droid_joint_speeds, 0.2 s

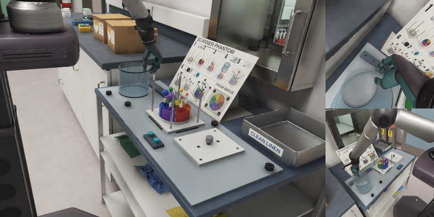R joints -48 69 -16 73 11 25 30, 525 361 896, -34 -2 -94, 94 8 -34, 17, tips 15 31 125, 23 63 125, 6 63 126, -10 40 66, -21 39 59. Torso joints 854. Base. Camera 48 -814 1317, 39 81 -44, 91 -41 6

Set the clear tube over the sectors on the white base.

[0.00, 0.00, 0.00, 0.00, 0.00, 0.00, 0.00, 0.94, -0.002, 0.032, -0.002, -0.001, -0.026, -0.001, 0.000, -0.031, 0.000, 0.000, 0.000, 0.000, 0.000, 0.000, 0.000, 0.000, 0.000, 0.000, 0.00]
